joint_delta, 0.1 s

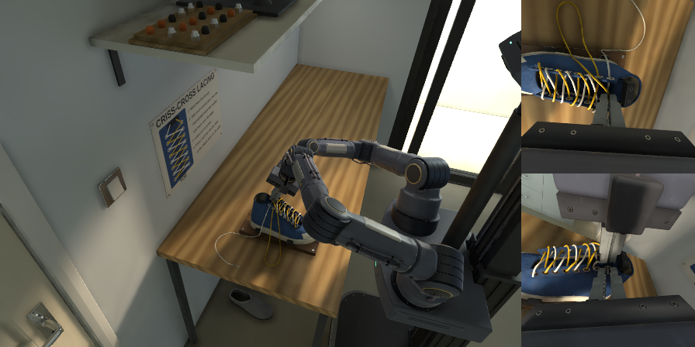R joints 56 95 95 97 -74 51 -76, 563 -84 166, 34 85 -41, 83 -7 56, 7. L joints -2 64 53 81 -82 72 158, 563 -50 173, 36 -3 -93, 93 -7 36, 3. Torso joints 535. Base. Camera 363 818 1047, 21 -73 -65, -96 -28 0

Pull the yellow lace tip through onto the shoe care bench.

R499497499501498500502497 L500500500500500500500501 B500500500
